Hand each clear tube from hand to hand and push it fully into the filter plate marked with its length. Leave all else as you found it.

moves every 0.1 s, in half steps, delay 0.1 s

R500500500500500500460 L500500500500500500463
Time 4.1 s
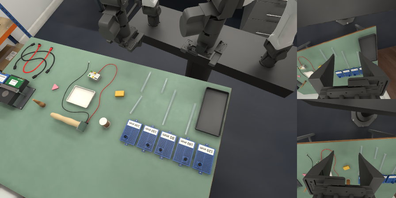C565 R469646389501600499586498449075 L543635355498600501585502447075

R513510479498500498460 L498504498496508504500
R529524450496498496474 L496512496489520509500
R549540420496496496500 L493522492481532513500
R563556395496494496500 L487532491477542520500
R568562379492494497500 L481532489474548524500
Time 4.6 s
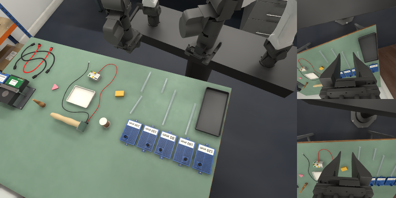C565 R473649386502600501588498452033 L543637356498600499582501442038

R570562375490496497500 L473528484472550528500
R570562377490498497500 L467528480470552530500
R572564379490498497500 L465530480470552532500
R574566381492498497500 L463532481470552532500
R576568382492496497500 L463530481470552532500
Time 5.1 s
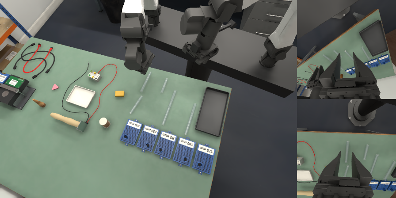C565 R485661367503600501591497459033 L542645355487599490563501423038

R576566386494496496500 L461528481470552532500
R577566394498496496500 L459526481470552532500
R570558411500496496500 L459522483472548530500
R557550432502498496500 L461514485474540528500
R541534459504500496500 L465502486480530523500
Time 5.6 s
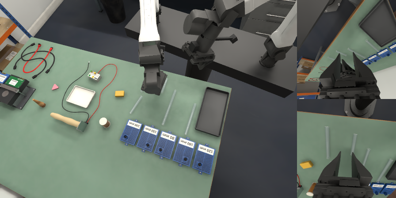C565 R498672349504600499593496464033 L539653354472595485540497409038

R527520480
hold
L483486493
hold
hold
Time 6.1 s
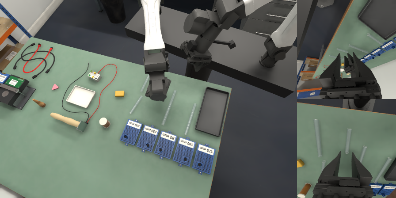C565 R501675345504600499593496465033 L536654353465592483532495405038

R510510501
R510528503
R510546505506502496500
R512562505
R513574507506502496500
R511572509
R511560507504502496500
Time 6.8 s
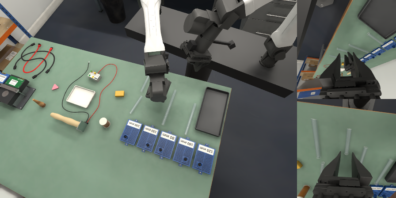C565 R501678345505600499593496465033 L536654353465592483532495405038

R510544503
hold
hold
R508526505502502496467
hold
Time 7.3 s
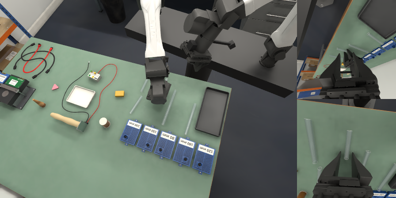C565 R501683345505600500593495465033 L536654353465592483532495405038

R508526505
hold
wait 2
R504494498500500496500 L492492497485510509500
R499464492496500496500 L488494495477518510500
R497436488494498494500 L480496495467526512500
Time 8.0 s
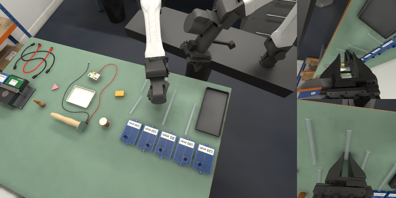C565 R501683345505600499593495464013 L536654353464592482531493405038

R497414486492498495500 L473496492459530515500
R499402486489498491500 L467492488453532517500
R499402490489498487500 L463490485451534519500
R500416504493498482500 L459486483449534520500
R503436516499498480500 L457486481449536522500
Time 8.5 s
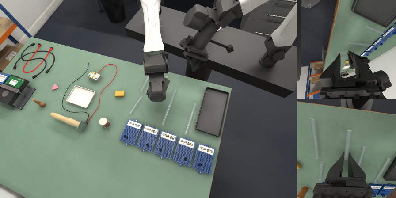C565 R501675344507600498593492464013 L533657354457586472514476404038

R506452524502498478500 L459492483449536520500
R508460526504496478500 L459500485449536516500
R508460526504496476500 L459502485449536514500
R508458524502496476500 L457502487449536516500
R508458522500498476500 L457504487449536516500
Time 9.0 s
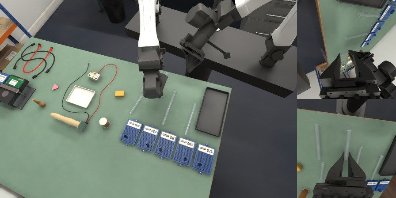C565 R501670347518598501592484464013 L529659353445575462497453412038

R507456520498498476500 L459506489451536513500
R509458519498498476500 L457506491451536513500
R509460519498498476500 L455502493451536513500
R510462521500498476500 L455496493451536515500
R510462521500498476500 L456496497451536517500
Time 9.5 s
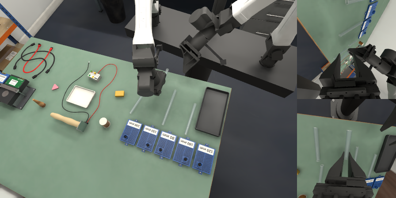C565 R502667349529596501589474463013 L524662352433561458484433428038

R510462521500496476500 L454496501451540517500
R510460521498496476500 L452496505453542517500
R510460521498496476500 L452494503453542519500
R508460522498498476500 L452490503455542519500
R507460520498498476500 L452486503455542521500
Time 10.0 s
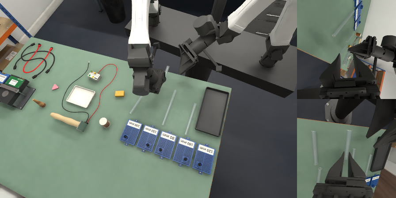C565 R503665350539592502586464463013 L519665351422548460474417451038

R507460520498498476500 L454484501457540521500
R507462520499498480500 L460480501461536521500
R507466518499498482500 L468478500467530518500
hold
hold
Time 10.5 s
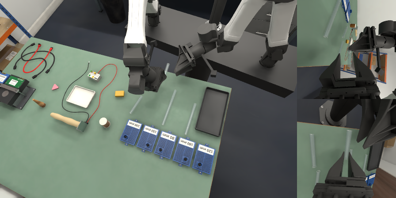C565 R503662352548588503582456463013 L513665351412535467473407474038

hold
R501476512
L500504498
hold
L500510496
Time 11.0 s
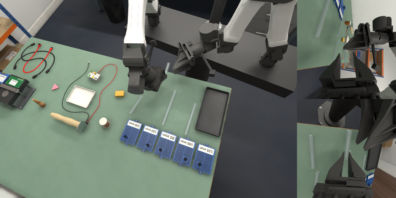C565 R504662352550587503581455463013 L511662352409529470477405479038

L480510495498506502500
L460510495498510504500
L444518504500508502500
L435520513502506502500
L439514520504504502500
L455518519
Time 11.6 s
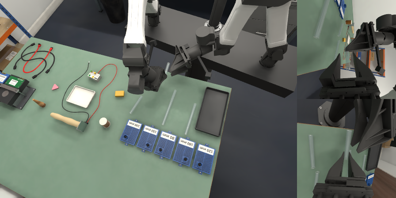C565 R504662352550587503581455463013 L506664351409529471476405479038

hold
L489526511
hold
L495524510501502492462
L495522510
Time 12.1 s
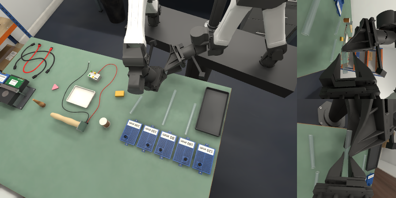C565 R504662352550587503581455463013 L501664353408527472479405479038

hold
L493514509
hold
hold
R501480510498498496525
hold
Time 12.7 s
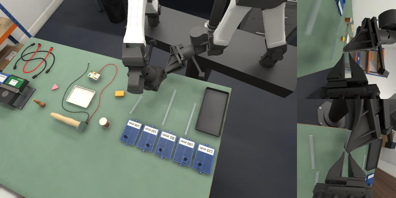C565 R504662352550587503581455463013 L501665353408528472477405479013

hold
hold
R488472507498498498500 L496506494506496500500
R468456504500498502500 L500494472514484505500
R435450494503498508495 L503482450527474508500
R396458477499500516500 L504470436535466514500
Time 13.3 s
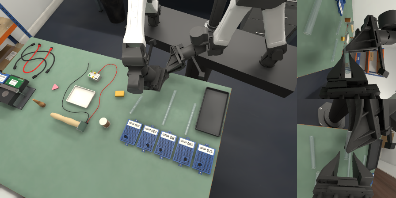C565 R503661353550586504581455463038 L501665352409528471477405478013

R363490465498500524500 L503460424543462517500
R348538474504500532500 L499454426548462521500
R351578490511500539500 L495460434551466518500
R366598499513500545500 L496472436553468516500
R402594505508500552500 L497482434553470512500
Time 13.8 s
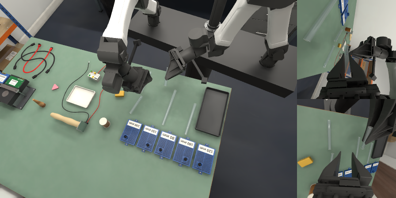C565 R483657345540592497584462462033 L502661341412529461490411456013

R444580498498500558500 L495484430553470512500
R482566497490500559500 L495492428555470510500
R510540495486502553500 L495506426555468506500
R518502477477502544500 L497516426554468504500
L497522426556468502500
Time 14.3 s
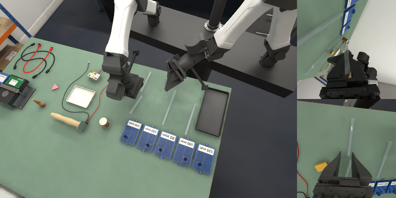C565 R474675351515599507591489461033 L502661327419535453507426433013

L497522424556468504500
L497522422556468504500
R489488487 L497526422556468504500
L494532420558470502500
L494538420560470500500
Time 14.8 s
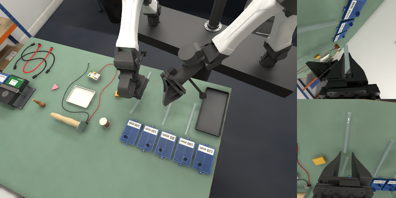C565 R476673347503600497592496462033 L499658310426543448527448419013

L494540416560470500500
L492540414560468500500
L492540412560468502500
L492540410562468502500
L494542410562468502500
